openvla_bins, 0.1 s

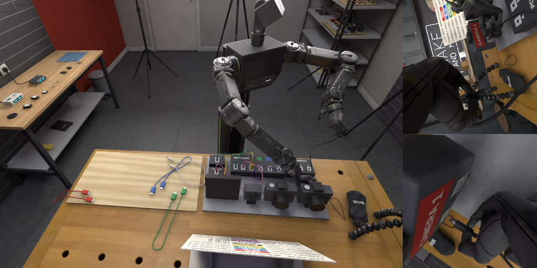R 511 231 986, 93 27 -24, -7 78 62, 1, tips 15 29 91, 15 47 92, 6 38 53, -8 36 47, -18 35 43. L 651 8 1015, 54 83 -12, 75 -42 51, 2, tips 14 -27 91, 15 -45 92, 5 -38 52, -9 -36 47, -18 -35 43. Base. Camera 925, -4 -73 -68

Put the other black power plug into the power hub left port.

127 128 128 128 128 127 0 128 128 128 128 128 128 128 128 128 128 128 128 128 128 128 128 128 128 128 128 128 2 128 128 128 128 128 128 128 128 128 128 128 128 128 128 128 128 128 128
